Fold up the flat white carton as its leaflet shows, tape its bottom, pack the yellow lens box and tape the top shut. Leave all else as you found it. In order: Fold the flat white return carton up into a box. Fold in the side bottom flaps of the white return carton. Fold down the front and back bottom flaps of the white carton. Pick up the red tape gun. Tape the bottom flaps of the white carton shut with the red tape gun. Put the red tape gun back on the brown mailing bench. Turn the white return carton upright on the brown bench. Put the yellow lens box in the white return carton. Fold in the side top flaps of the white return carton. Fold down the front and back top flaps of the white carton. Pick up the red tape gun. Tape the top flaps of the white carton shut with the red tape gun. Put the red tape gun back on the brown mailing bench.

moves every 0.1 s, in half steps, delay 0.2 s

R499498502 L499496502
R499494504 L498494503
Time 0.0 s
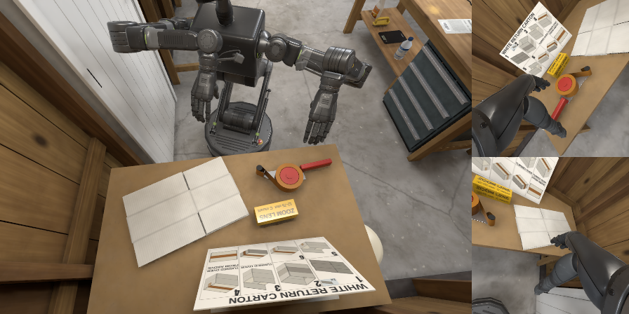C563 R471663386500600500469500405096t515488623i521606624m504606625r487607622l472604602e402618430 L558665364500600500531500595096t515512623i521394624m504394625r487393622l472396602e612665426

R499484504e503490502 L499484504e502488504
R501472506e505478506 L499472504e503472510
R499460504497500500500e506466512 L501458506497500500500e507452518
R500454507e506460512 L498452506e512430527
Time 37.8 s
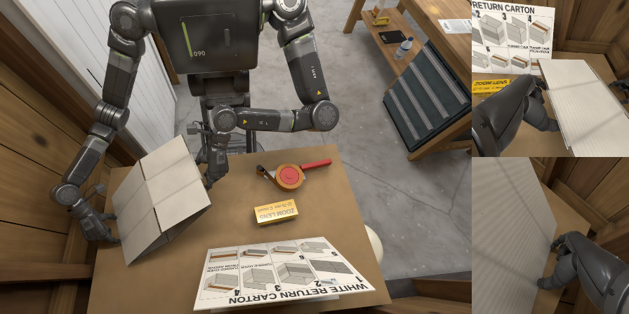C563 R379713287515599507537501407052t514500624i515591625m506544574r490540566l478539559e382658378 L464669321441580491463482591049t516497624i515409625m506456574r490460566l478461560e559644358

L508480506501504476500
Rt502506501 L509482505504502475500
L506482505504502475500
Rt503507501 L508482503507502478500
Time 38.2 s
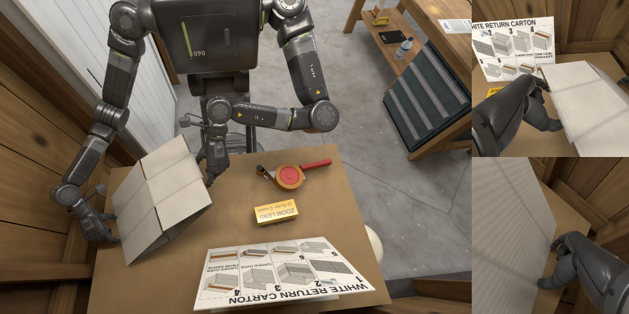C563 R379713287515599507537501407052t514500624i515591625m506544574r490540566l478539559e382658377 L466666323454588491463490592049t516497624i515409625m506456574r490460566l478461560e555640354

L503482502508502476500
Rt503508501i501500500 L504482501510502477500t500500501e469462471
L502484501507502480500t499500500e478460473
hold
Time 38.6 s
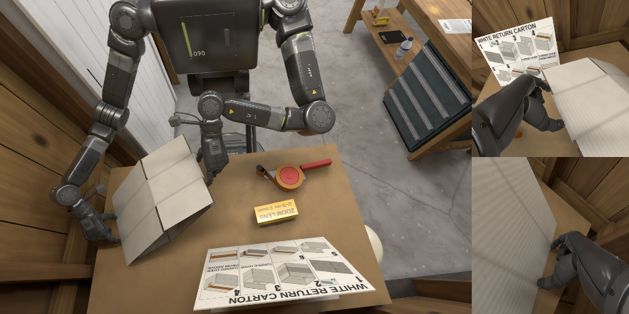C563 R379713287515599508537502407052t514501624i515591625m506544574r490540566l478539559e382658377 L468663323468595496462492592049t516497624i515409625m506456574r490460566l478461560e549635349

Rt501508501
L504500501
Ri499500500
Rt497504500
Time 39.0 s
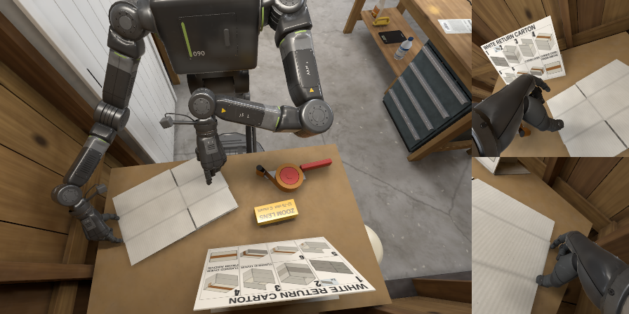C563 R379714287515598508537501407047t518505625i516591625m506544574r490540566l478539559e382658378 L468662323474597498462492592049t516497624i515409625m506456574r490460566l478461560e548631347

Rt497503500
R502504504t496503499 L509516512502498504500
R500502503t496502499 L521544531506494512500
R500498503t495502499 L532570547511490519500
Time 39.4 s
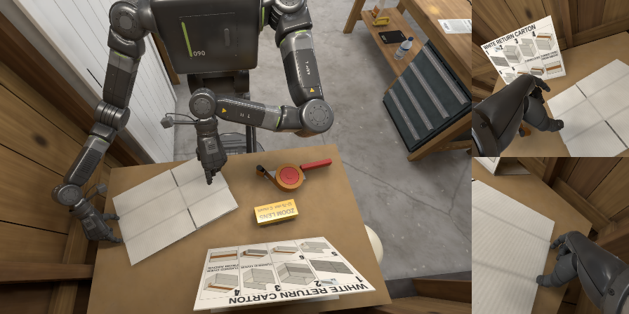C563 R379714287516598507537501407047t518505625i515591625m506544574r490540566l478539559e382658378 L469662324474596499462491592049t516497624i515409625m506456574r490460566l478461560e549632348

R499492502 L536580555511490521500e563556556
R499490502t495501500 L536582555510490523500e565550560
R497486500 L536582558510490523500
R499486502t497499500 L536582558511488521500
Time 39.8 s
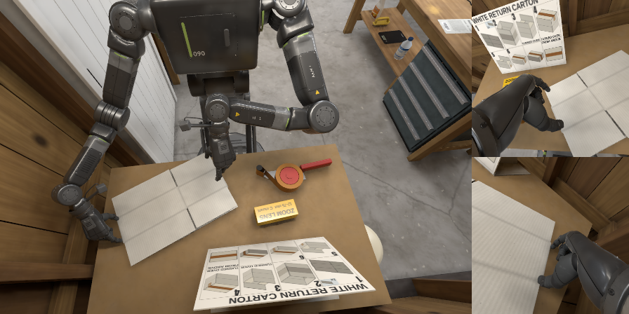C563 R379713287516598507537501407047t514506624i515591625m506544574r490540566l478539559e382658378 L474677333461592503458479588049t516497624i515409625m506456574r490460566l478461560e560643358

R500486500t498499500 L536578555511488521500
R500492500498496499500 L527578544509492517500e550526563
R500496497498490499500t499498500 L515576524504496511500e527518544
R498498496500486500500 L504570505
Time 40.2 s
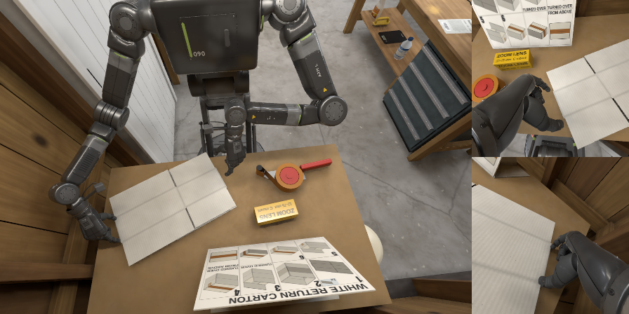C563 R379711287516598507538500407048t513505624i515591625m506544574r490540566l478539559e381658378 L480693344448585507456467583049t515497624i515409625m506456574r490460566l478461560e572651372

R499502494500484500500t500498500 L498568499
R499500494500488500500 L498554499
L500530500
R502496501499498502500
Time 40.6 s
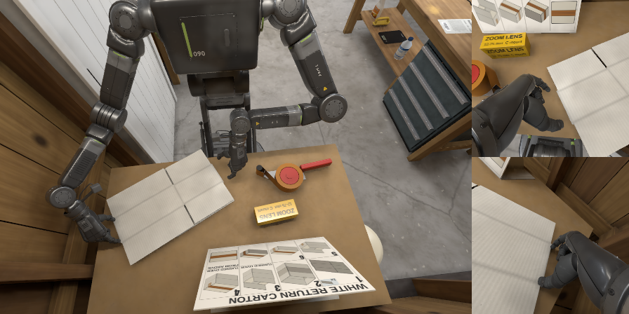C563 R378712286516598508546500411049t514503624i515591625m506544574r490540566l478539559e381655374 L480706344447584507456465583049t515497624i515409625m506456574r490460566l478461560e572654377

hold
hold
hold
Rt500499500 L478490503492496494500
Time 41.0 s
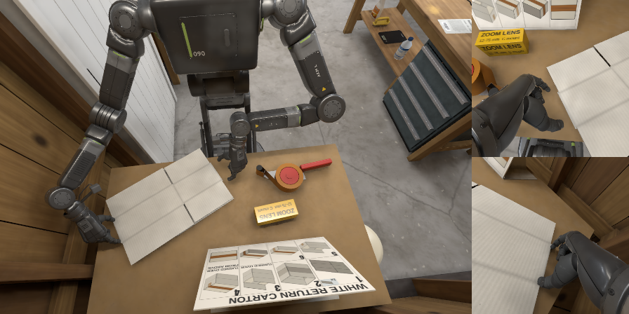C563 R378712286515598508547500412049t515503624i515591625m506544574r490540566l478539559e381655374 L480708344447584507456466583049t515497624i515409625m506456574r490460566l478461560e572654377

L455484503483490489500e435526483
L438480505477486487500e412532480
L439482501477486487500
Rt500499500 L438492482478490486500
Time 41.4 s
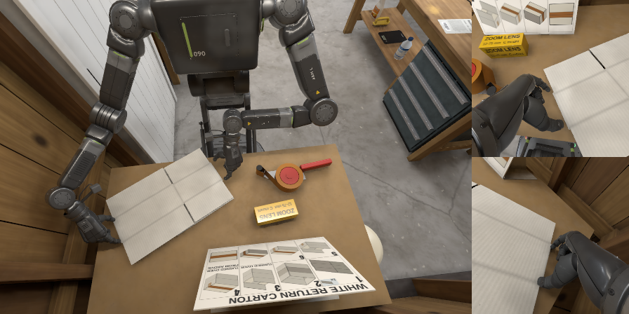C563 R378712286515598508547500412049t515503624i515591625m506544574r490540566l478539559e381655374 L473706344451587496450476583049t515497624i515409625m506456574r490460566l478461560e562658375

Rt500499500 L439508461478496486500
L439516448478500486500e415502475
Rt501499500 L443518449480500487500e421496478
R502500501 L461520465486500492500
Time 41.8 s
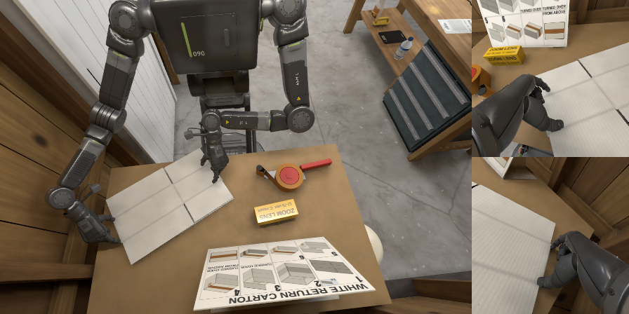C563 R378712286515599508547500412050t515502624i515591625m506544574r490540566l478539559e381655374 L461706337460590481445493583049t515497624i515409625m506456574r490460566l478461560e545661371

R502502501 L484524485
R503502502t501500500 L497528498
R503500502 L499526502
R503500502 L500516500
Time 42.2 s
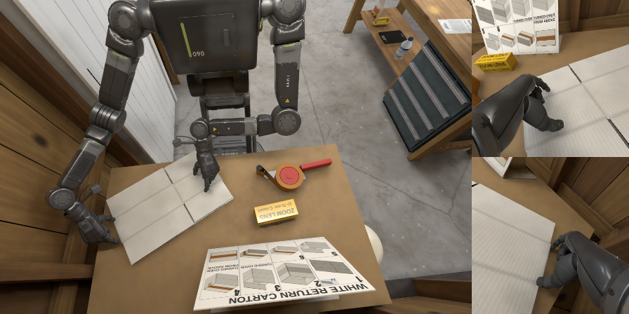C563 R378713286515598508547500412050t516502624i515591625m506544574r490540566l478539559e382655374 L455711332464590476445500583049t515497624i515409625m506456574r490460566l478461560e538662370

hold
Rt501501500 L500510500t499500500
hold
hold
R506504502500502500500 L509510495498502499500
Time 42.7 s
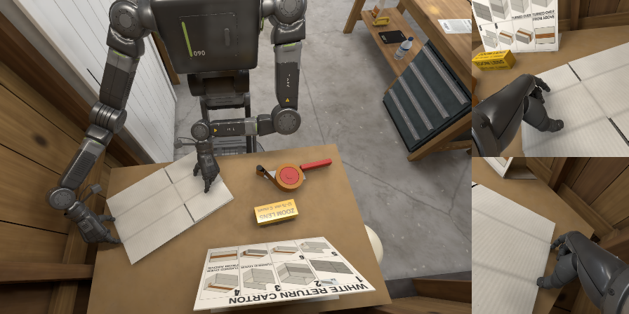C563 R378712286515599508547500412050t516502624i515591625m506544574r490540566l478539559e382655373 L455712332463590476445499584049t515497624i515409625m506456574r490460566l478461560e537662371

R510504503500506500500 L518508486498506499500
R515504504498508499500t502501500 L527506478500508497500
R518502503498508499500 L531506476501508498500
R523502503498510499500t503504500 L538506471501510498500e539482485
R525502504500512500500i501500500 L543506467500512500500t498497501i499498500e546478483
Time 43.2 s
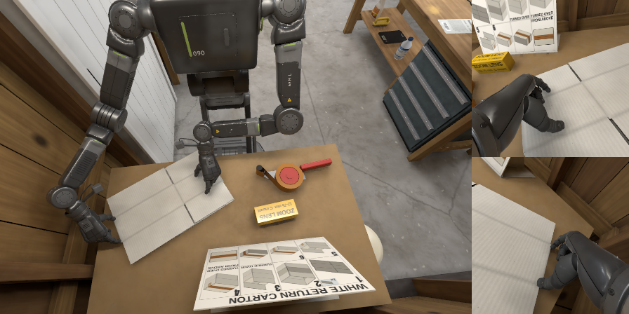C563 R379712286515599507543500410052t515500624i515591625m506544574r490540566l478539559e382657376 L458712330462590477449500586051t516499624i516411626m506456574r490460566l478461560e542660369

R525502504501514498500t504505501 L544506466500512500500t497496501
R522502504500512497500 L538506471500510500500i499497500
Rt504504501 L525512481501506498500t497495500
R506502502t504504501 L512516491t497494500
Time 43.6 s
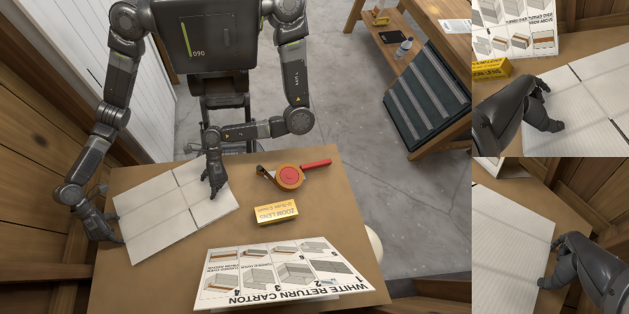C563 R383712287516598507536501407051t515502624i515591625m506544574r490540566l478539559e383660379 L464712324460590480455500589051t516500625i515411626m506456574r490460566l478461560e550656367

R495500496 L507518498t497493500i499497499
R485498491t504504500
R477492485t503504500 Lt497493500
R475488483 Lt496492500
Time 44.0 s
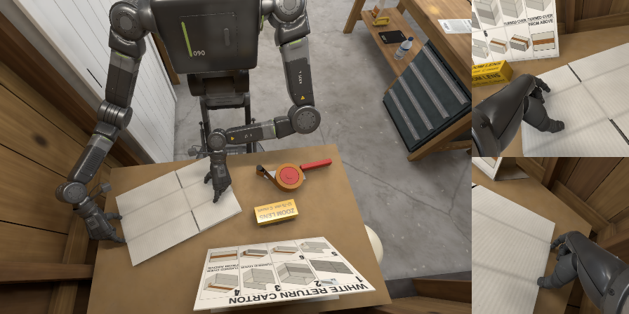C563 R383712287517598506535500406050t517503625i515591625m506544574r490540566l478539559e383659379 L466712323460590481457500590052t516500624i515410625m506456574r490460566l478461560e552656367

R481488488t497502500
Rt497498500 Lt495491500
Rt497497500
Rt497497500 Lt495491500
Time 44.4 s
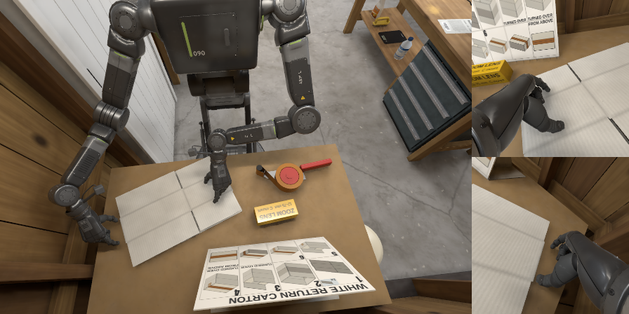C563 R379711285517598506535499406046t518506625i515591625m506544574r490540566l478539559e382657376 L466712322460590481457500590052t516499624i515409625m506456574r490460566l478461560e551656367

Lt495490500
hold
R502500497
R502500494 Lt495489501i500499501
R500500493
Lt494489501
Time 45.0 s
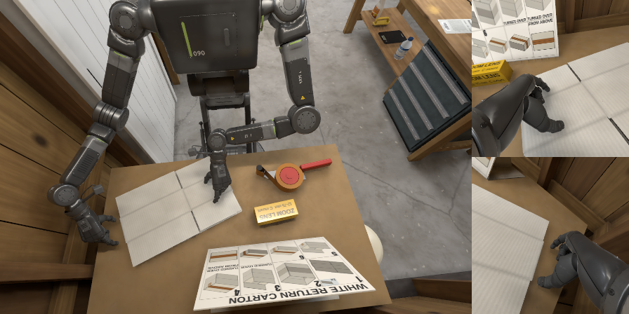C563 R379711284517598506535499406049t515503625i515591625m506544574r490540566l478539559e382657376 L466712323460589481457500590051t516499624i515408625m506456574r490460566l478461560e551656367

L507518498
Lt494489500
hold
L508506499
L514478501t494489499i500500499
R503500500 L524456508504500498500t493490499e526482492
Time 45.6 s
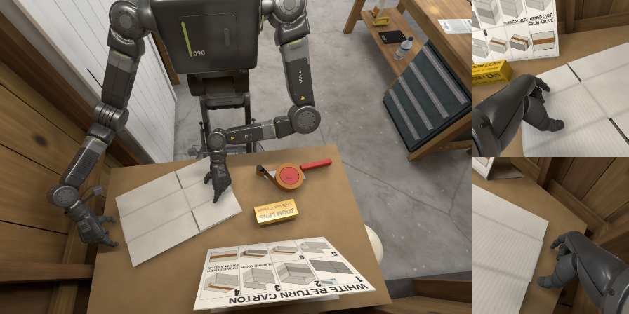C563 R378711284517598506535499406049t515503625i515591625m506544574r490540566l478539559e382657376 L466712323460590481457500590050t516498625i515408626m506456574r490460566l478461560e551656367

R504500501500496503500 L534454528513500503500t499500500e542480494
R506500502499494502500 L545470547524500505500t504508500e554482506
R508502503500492500500 L551482559528500506500t505509500i500501500e557486514
R505500504500492500500 L551482559529500505500
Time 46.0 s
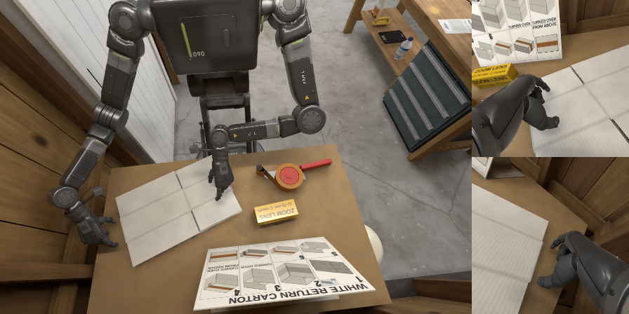C563 R379712283516599506537500407049t515503625i515591625m506544574r490540566l478539559e382657375 L472706327459591489457492590043t511490624i515409625m506456574r490460566l478461560e559653366

R505502504500492500500 L549484558529500505500
R504502501500492500500 L545496550529500505500
R506504502500492500500 L536522532525500504500
R506502502500492500500 L523538515518500503500
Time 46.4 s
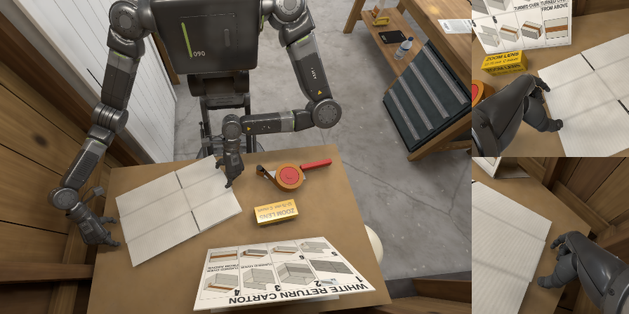C563 R379712284516598507541500409049t515503625i515591625m506544574r490540566l478539559e383656374 L480703338457590504457475587048t515496624i515410625m506456574r490460566l478461560e570650370

L511528506
hold
L502500501
hold
